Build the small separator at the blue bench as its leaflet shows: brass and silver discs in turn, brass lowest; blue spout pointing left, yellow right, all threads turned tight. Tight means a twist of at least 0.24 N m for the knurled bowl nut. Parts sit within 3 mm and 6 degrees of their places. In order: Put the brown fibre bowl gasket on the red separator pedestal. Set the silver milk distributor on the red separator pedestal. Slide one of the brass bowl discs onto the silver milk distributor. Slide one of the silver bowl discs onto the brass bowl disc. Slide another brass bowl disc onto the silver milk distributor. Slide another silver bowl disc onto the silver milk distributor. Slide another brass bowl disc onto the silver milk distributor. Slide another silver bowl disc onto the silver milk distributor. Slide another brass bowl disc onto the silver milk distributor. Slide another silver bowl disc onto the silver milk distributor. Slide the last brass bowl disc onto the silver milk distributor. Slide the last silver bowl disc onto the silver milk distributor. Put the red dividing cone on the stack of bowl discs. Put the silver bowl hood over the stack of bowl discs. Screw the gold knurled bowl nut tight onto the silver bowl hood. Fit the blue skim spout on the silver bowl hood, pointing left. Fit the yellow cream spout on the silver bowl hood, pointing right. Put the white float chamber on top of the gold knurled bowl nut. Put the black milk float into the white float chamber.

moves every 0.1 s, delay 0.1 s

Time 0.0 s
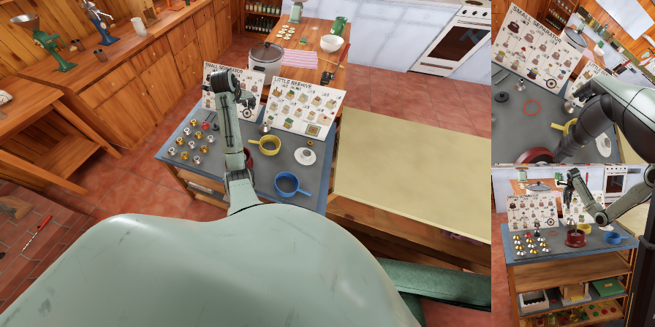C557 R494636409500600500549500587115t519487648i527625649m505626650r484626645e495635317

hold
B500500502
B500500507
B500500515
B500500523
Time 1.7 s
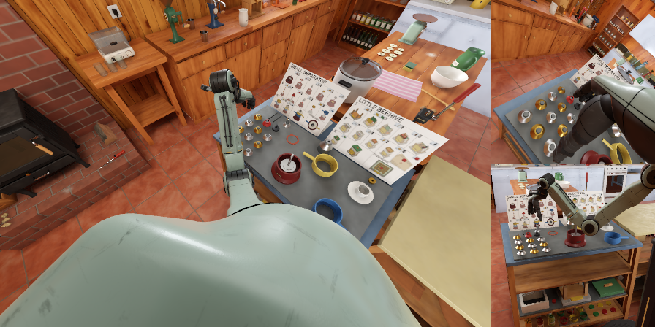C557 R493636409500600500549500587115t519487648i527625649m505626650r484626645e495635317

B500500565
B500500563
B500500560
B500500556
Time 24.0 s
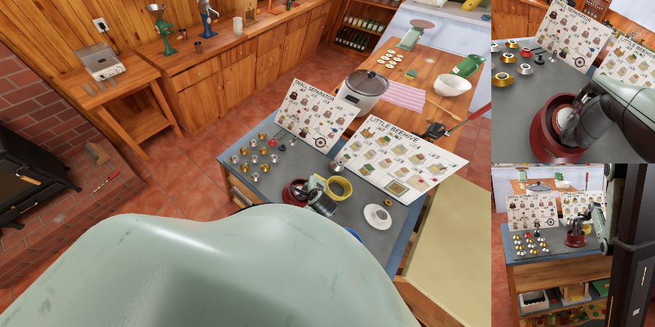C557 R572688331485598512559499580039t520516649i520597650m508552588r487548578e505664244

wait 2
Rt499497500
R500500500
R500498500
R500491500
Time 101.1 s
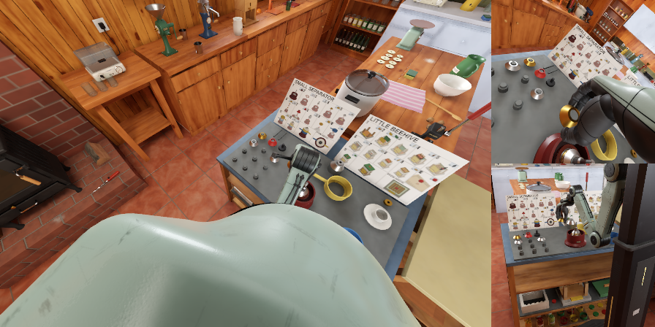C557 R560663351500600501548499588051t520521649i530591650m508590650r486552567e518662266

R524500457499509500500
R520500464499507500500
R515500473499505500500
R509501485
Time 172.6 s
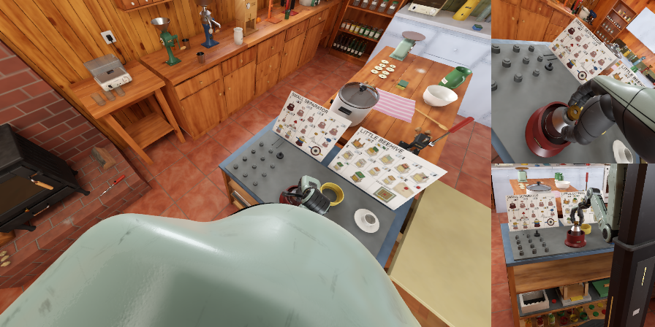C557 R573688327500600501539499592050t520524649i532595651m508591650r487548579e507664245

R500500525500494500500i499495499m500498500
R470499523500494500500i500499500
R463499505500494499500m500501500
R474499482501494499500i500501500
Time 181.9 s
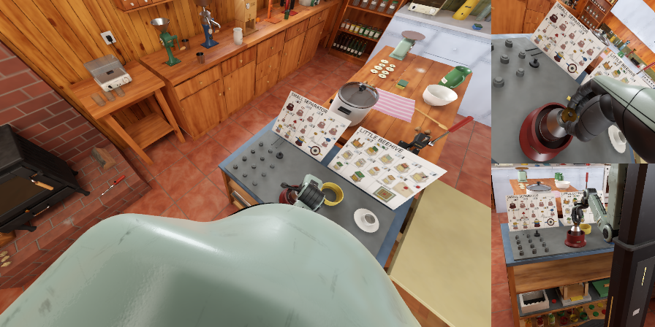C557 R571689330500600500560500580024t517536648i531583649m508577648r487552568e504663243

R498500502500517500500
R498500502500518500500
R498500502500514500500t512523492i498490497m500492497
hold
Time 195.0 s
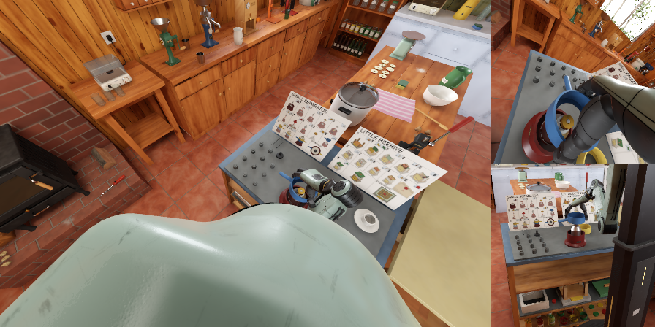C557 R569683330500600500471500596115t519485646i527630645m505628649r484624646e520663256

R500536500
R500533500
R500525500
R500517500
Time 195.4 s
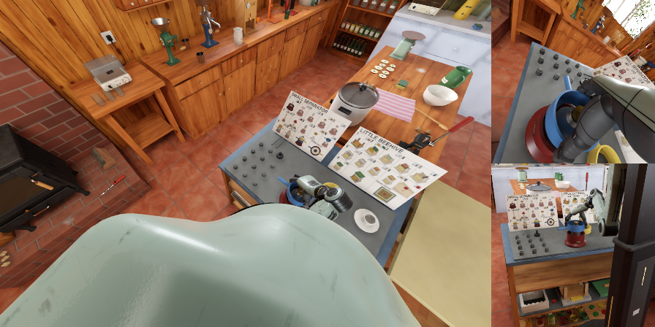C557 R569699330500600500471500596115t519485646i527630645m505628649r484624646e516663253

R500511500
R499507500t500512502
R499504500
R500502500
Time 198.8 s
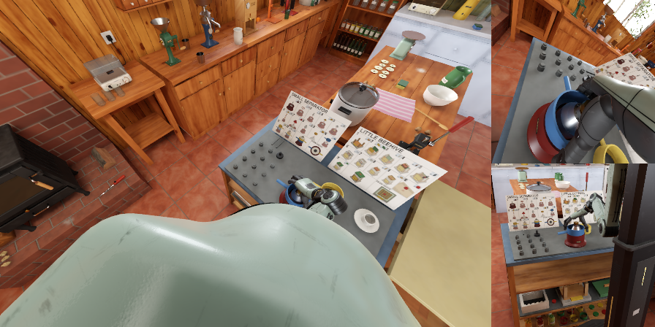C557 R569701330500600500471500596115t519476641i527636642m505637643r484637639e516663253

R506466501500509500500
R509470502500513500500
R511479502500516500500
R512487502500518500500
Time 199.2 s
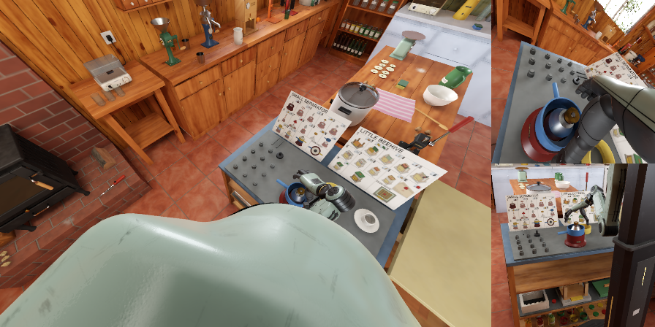C557 R572687331500600500486500599115t519476641i527636642m505637643r484637639e518663254

R512491502500518500500
R511494502500518500500
R511495503500518500500
R511496503500518500500
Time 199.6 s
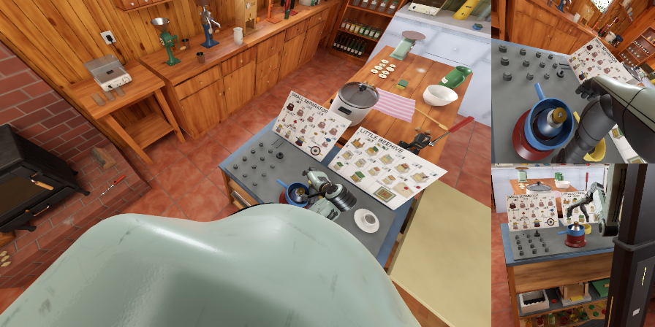C557 R578684332500600500514500599115t519476641i527636642m505637643r484637639e517663254

R512498502500518500500
R512498502500518499500
R511498502500518499500
R511499502500518500500
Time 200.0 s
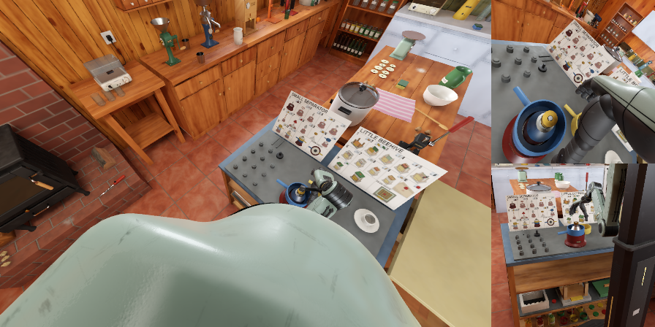C557 R583682333500600500542500591115t519476641i527636642m505637643r484637639e516663254

R512500502500518500500
R512500502500518499500
R512499502500518499500
R512499502500518499500
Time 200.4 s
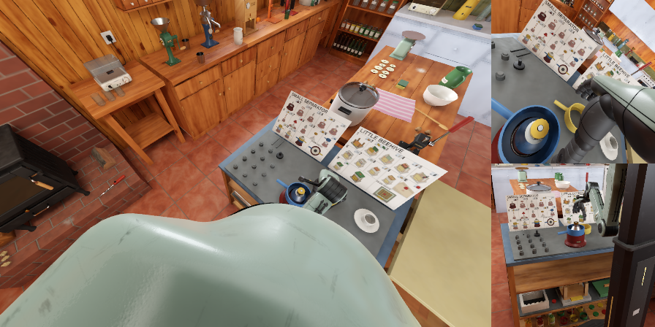C557 R588682334500600500566500576115t519476641i527636642m505637643r484637639e516663255

R512500503500518500500
R511500503500518500500
R511500502500518499500
R512500502500518499500
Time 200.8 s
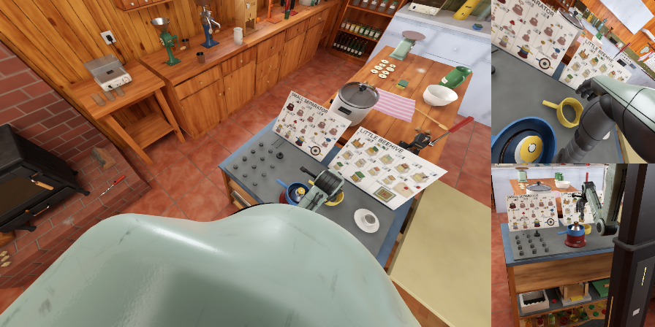C557 R593682335500600501584500554115t519476641i527636642m505637643r484637639e518663258

R512500503500517500500
R512500503499517500500
R513500502499518500500
R513500502500518500500
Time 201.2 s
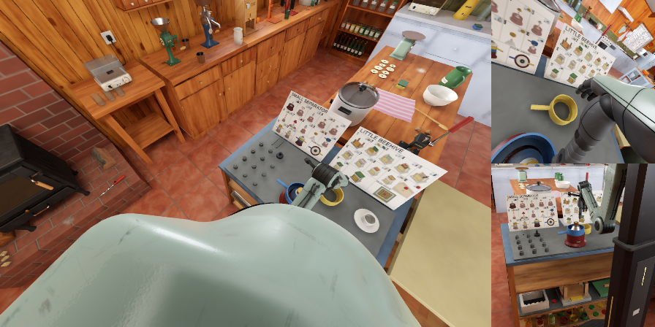C557 R598682336500600500595500532115t519476641i527636642m505637643r484637639e521662262

R513501503500518500500
R513502503499518500500
R513501503500518499500
R513502502500518499500
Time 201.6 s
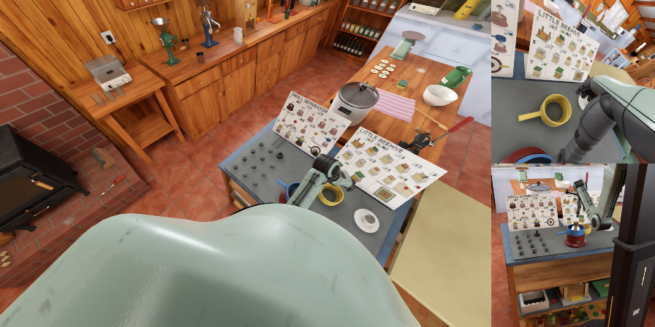C557 R605683337500600500600500501115t519476641i527636642m505637643r484637639e527659271

R512503502499518500500
R513503503500518500500
R513504503500518500500
R512505502500518500500
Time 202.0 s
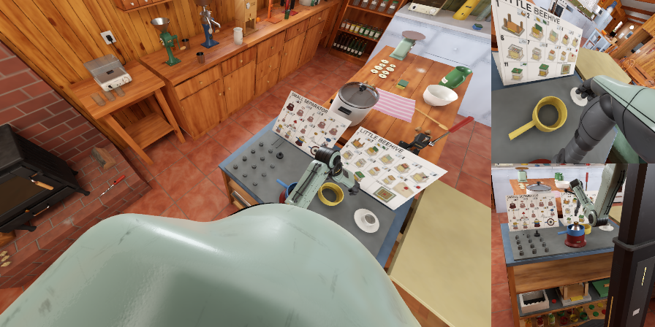C557 R611684338500600501596500472115t519476641i527636642m505637643r484637639e532656279

R512506502500517500500
R512507503499517500500
R512508502499518500500
R512510502500518500500
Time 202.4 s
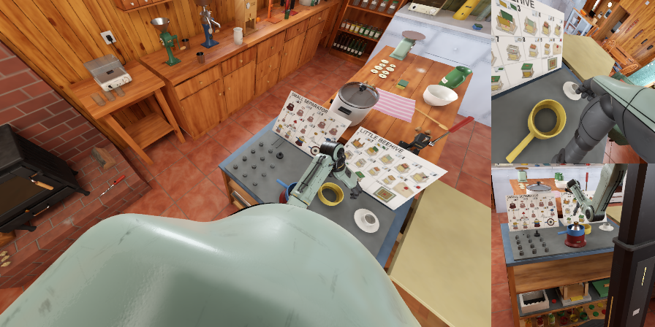C557 R615687339500600500587500450115t519476641i527636642m505637643r484637639e537653285

R512512502500518500500
R512515502500518499500
R512518502500518499500
R510522503500517500500
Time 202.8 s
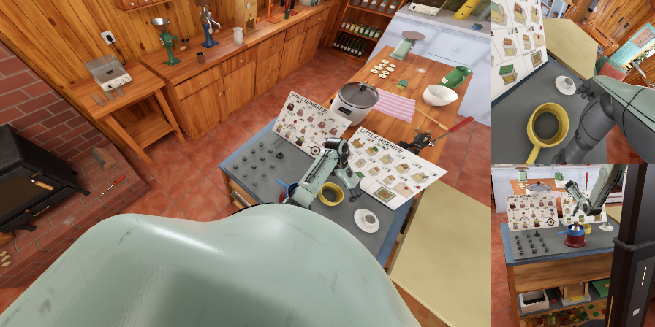C557 R621694340500600500566500425115t519476641i527636642m505637643r484637639e546645294

R508526503500515500500
R507528501500513500500
R504528501501510500500
R502523500501506500500
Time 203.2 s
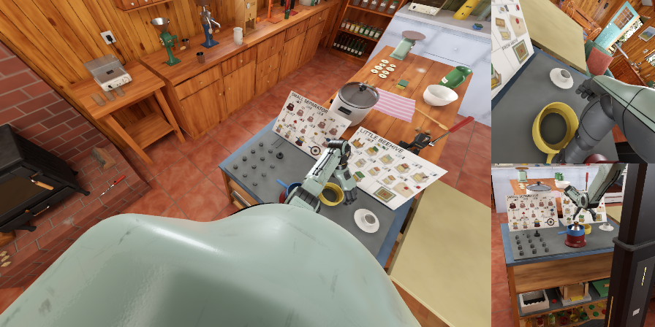C557 R625706341500600500548500412115t519476641i527636642m505637643r484637639e553637301

R500512499500503500500
R500503500
hold
hold
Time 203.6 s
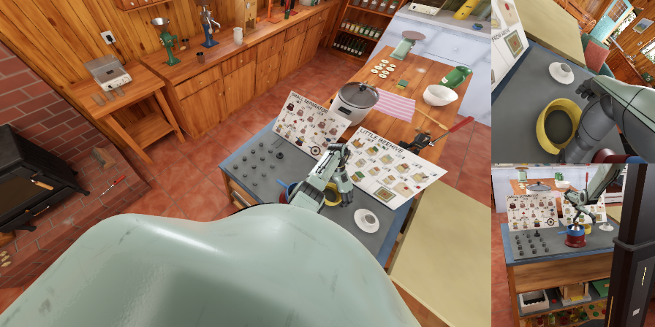C557 R625711341500600500544500410115t519476641i527636642m505637643r484637639e554635302

R501506501
R503514503
R503521503
R501524501
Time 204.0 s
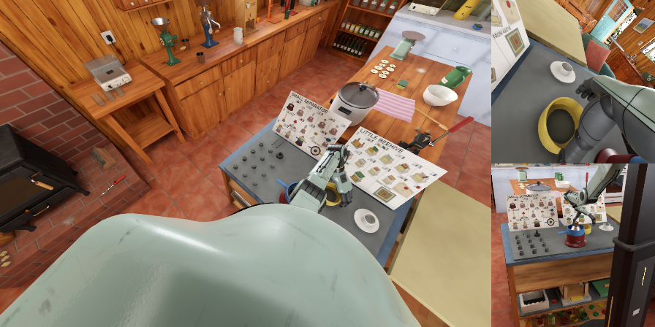C557 R626715342500600500544500410115t519476641i527636642m505637643r484637639e557631305

R500519500
R500513500e510480512
R500508500
R500503500
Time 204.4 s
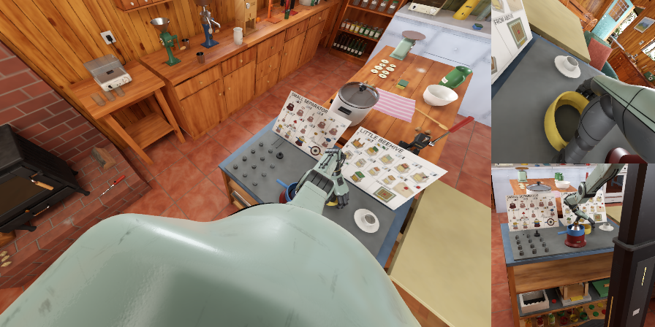C557 R626723342500600500544500410115t519476641i527636642m505637643r484637639e561623310

hold
R500500500
hold
Rm500499500
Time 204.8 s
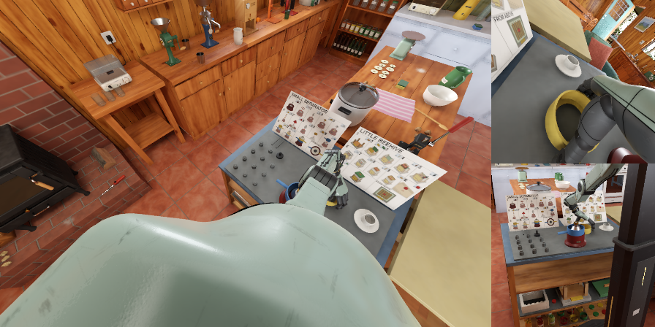C557 R626724342500600500544500410115t519476641i527636642m505637643r484637639e561622311

Rt500503502i500496503m500496503r500496503
Rt500504502i500495503m500495503r500495503
Rt500504502i500494503m500495503r500495503
Rt500503502i500494503m500494503r500495503
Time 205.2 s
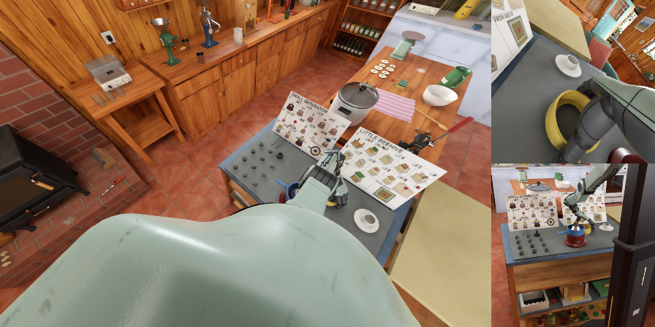C557 R626724342500600500544500410115t519479643i527633645m505633646r484634641e561622311

Ri501500500m500495503r500495503
Rt500502502i500501500m500495503r500495503
Rt500504502m500495501r500495502
Rt500500499m500499500r500495501
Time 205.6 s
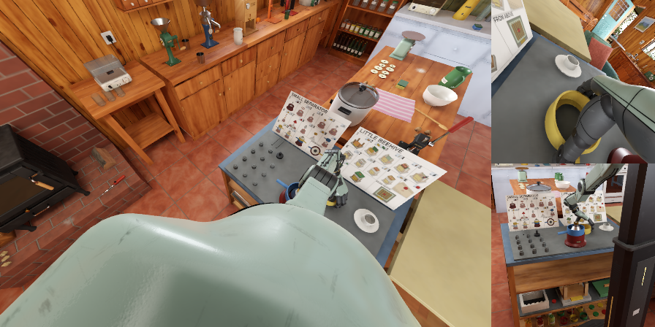C557 R626724342500600500544500410115t519480644i527633645m505627649r484627645e561622311

Rt501507502i500494502m500498500
Rt501513503i500490503m500495501
Rt500518504i500489503m500493501
hold
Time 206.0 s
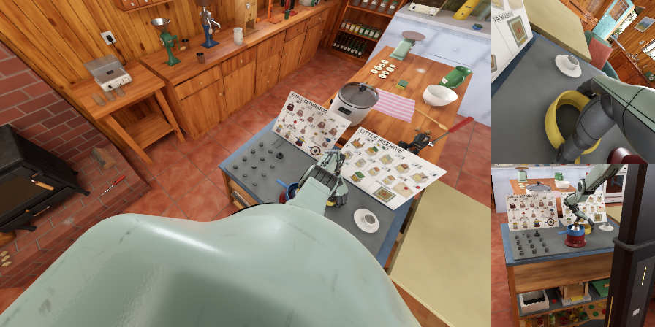C557 R626724342500600500544500410115t520486646i528629646m505627649r484624645e561622311

R500497500m500492501
R501492500500499500500i499491503m500491501r500497501
R500487500500498500500t499511502i499490503r500496501
R499486499t498511502
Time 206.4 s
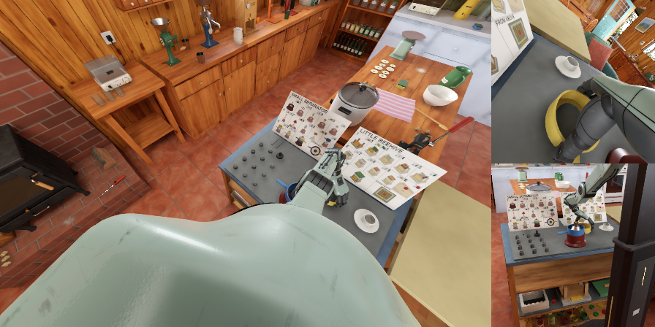C557 R626720342500600500545500411115t521488646i527630646m505628649r484624646e557629307

R499485500500498500500
R499481500500496500500
R498477499500495500500
R498474499500495500500
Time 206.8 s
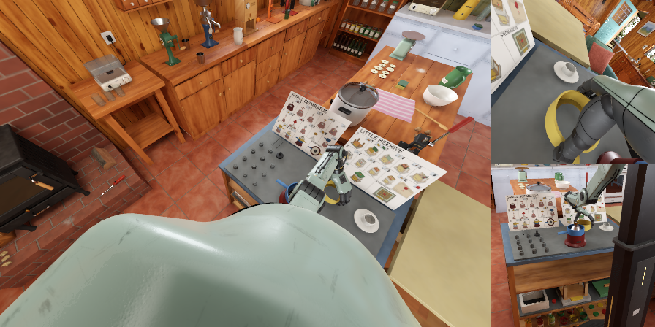C557 R625712342500600500550500413115t520488646i527629646m505628649r484623646e553637301

R497472499500493500500
R495471499500490500500
R493471499500488500500t497511502i500491503
R491471498499485500500
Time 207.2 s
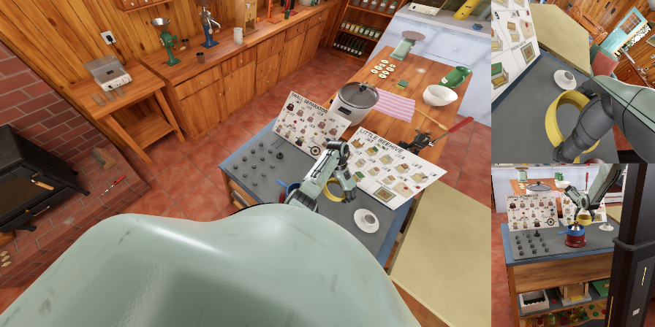C557 R623699341500600501562501422115t520488646i527629646m505627649r484623646e547643295

R489473498499483500500
R488477498500482500500
R488480497500481500500
R488484497500481500500
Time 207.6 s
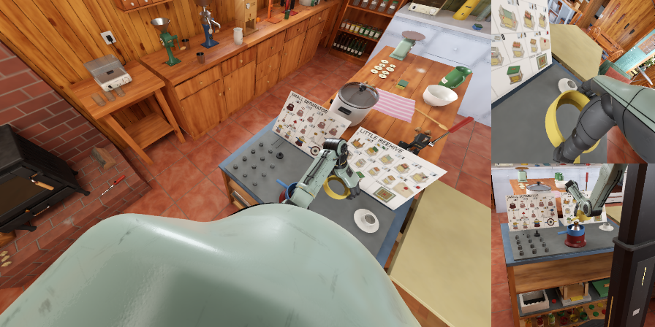C557 R619689341501600501579500439115t519487646i527629646m505627649r484623646e541649290

R488487498500482501500
R488488498500482501500
R488490498500481500500
R487492497500481500500
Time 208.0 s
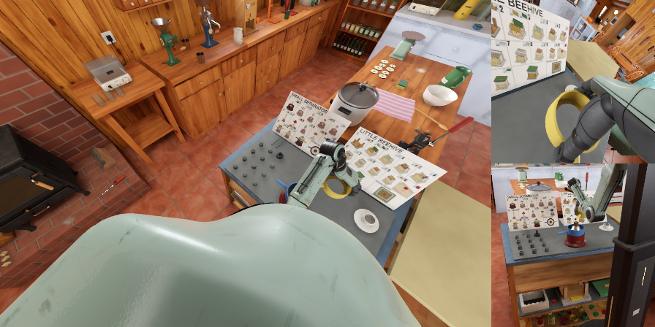C557 R614683339500600501593500464115t519487646i527629646m505627649r484623646e535654282

R487492497500482500500
R487493497500482500500
R487495497500482500500
R487496497500481500500
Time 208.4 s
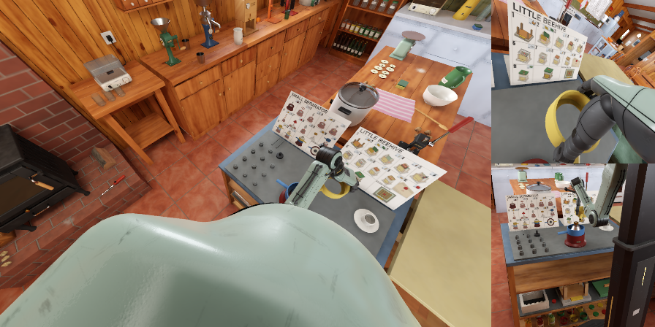C557 R607680338501600500600499496115t519487646i527629646m505627649r484623646e528659273

R487497497500481500500t497510502m501490501
R487497497500482501500
R487498498500482501500
R487499498500482500500
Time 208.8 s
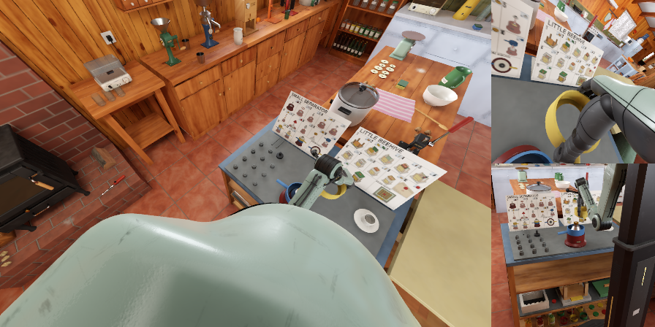C557 R601679337500600500597500525115t519487646i528629646m505627649r484623646e524661266

R487499497500481500500
R487499497500481500500
R488499497501482500500
R488500497500482501500
